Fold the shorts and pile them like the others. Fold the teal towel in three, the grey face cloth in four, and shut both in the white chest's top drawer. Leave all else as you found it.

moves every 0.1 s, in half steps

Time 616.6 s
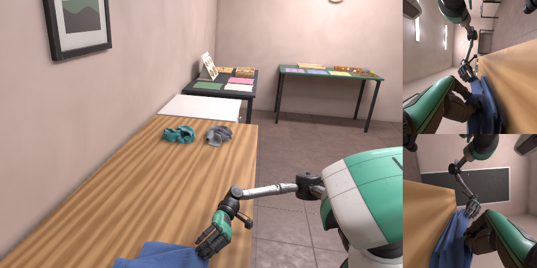C523 R509670418431556454524459412000t515539624i522551626m503549627r488547622l472549609e610656494 L499669372455555570441541431002t518464624i521446627m509447628r487453621l473451609e562684275

R518522496 L518526496
R516522497498498500500 L518524496500502498500
R516520497 L516522497502502500500
R510514498 L510516498
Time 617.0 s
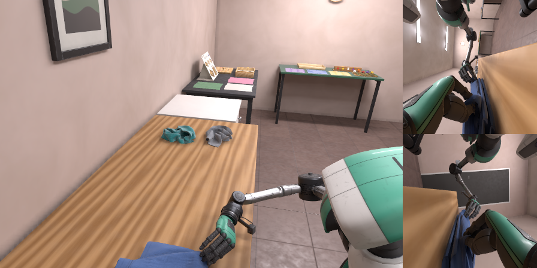C523 R512674418431556453525458413000t515539624i522551626m503549627r488547622l472549609e613656494 L502672371456555571440542431002t517463624i521446627m509447628r487453621l473451609e567685274

hold
Rt505536481 L502508500
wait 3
R500498498 L502506502t504465483i498524489
R501496496t503528487i498483492m502493495r499504500l499504501 L503506503t502472488i499518493m496510494r500496501l499496500
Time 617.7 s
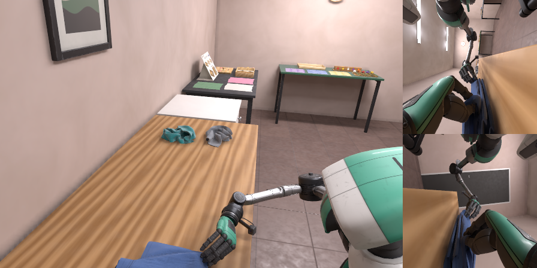C523 R513675417431556453525458413000t515539624i522551626m502549627r488547622l472549609e613656494 L502672371456554572440542432002t516463624i521446627m508446628r487453621l473451609e568686274

R501494494t501507496i499500498m501506497r499514501l499510501 L505504505t500492496i500503497m496499496r500489501l498490501
R501494494t500488500i500515499m500517498r499521500l499522501 L506502507t499509500i498493498m498488498r500479502l499479501
R501496494t501484501i501517500m501514500r500517500l501516500 L503500505t501513501i498487499m499488499r500484500l500484500
R503496495t501482502i501516500m501514501r501510499l501509499 L503498505t502514502i498484499m499487499r501492499l501491499
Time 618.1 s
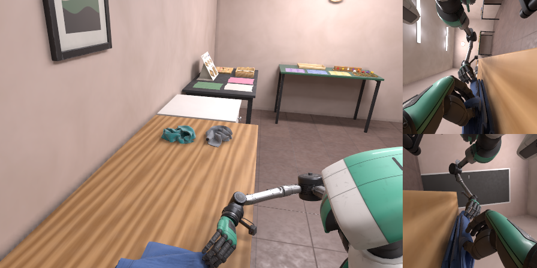C523 R513674416431556453525458413023t515528624i521566626m503565625r487567622l472568610e613656494 L503672372456555571440542432020t513470623i522437625m505434626r487433623l472432610e567686274

R503496495t500492501i500507500m501506500l501504499 L503496505t503512501i499489500m499494499r501496499l501495499
R503496495t500498500i500501500 L503498505t503510501i499496500m500498499
R501498494t500501500 L503498503i500501500r500498500
R501498496 Lt503507501m500501500
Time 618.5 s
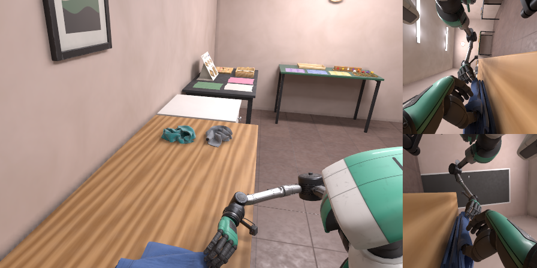C523 R513673415431556453525458413031t515524624i521570626m504569625r488570621l472571610e613656494 L504672373456555571440542432032t514477624i520430625m504430625r488431622l472428609e567686274

R502498502 L499500496t503505501
R504498509 L498500490
R504498520e510484506 L496500480t504503500
R506498525 L494500473t504502500
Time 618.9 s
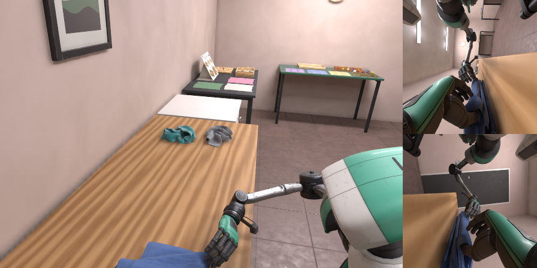C523 R514673418431556453525458413031t515524624i521569626m504569625r488570621l472571610e614655495 L504672370456555571440542432033t516478624i521430625m504431625r488431622l472428609e568685274

R507496531 L493498467
R508496535 L492496463t502502501
R509496539 L491496459t499500500r500501500l500502500
R509494541 L491494457t498490498i500504499m500502499r500505500l500505500
